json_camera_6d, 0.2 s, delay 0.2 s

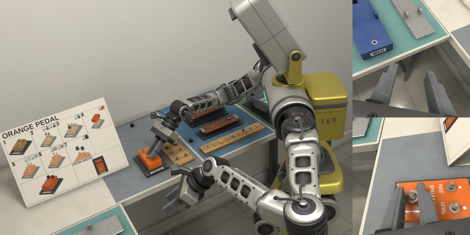R -99 142 1517, -54 84 -2, -59 -36 72, 18. L -22 256 1146, -62 57 53, 19 -55 81, 39. Base. Camera 982, -14 -84 -53
{"right": {"position": [-0.099, 0.142, 1.517], "rotation": [-0.604, -0.401, -0.689, -0.588, -0.360, 0.725], "gripper": 0.018}, "left": {"position": [-0.022, 0.256, 1.146], "rotation": [-0.757, -0.611, -0.233, 0.193, -0.549, 0.814], "gripper": 0.039}, "base": [0.000, 0.000, 0.000]}

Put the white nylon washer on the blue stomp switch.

{"right": {"position": [-0.098, 0.150, 1.522], "rotation": [-0.604, -0.401, -0.689, -0.588, -0.360, 0.725], "gripper": 0.011}, "left": {"position": [-0.022, 0.256, 1.146], "rotation": [-0.756, -0.611, -0.233, 0.193, -0.549, 0.814], "gripper": 0.039}, "base": [0.000, 0.000, 0.000]}
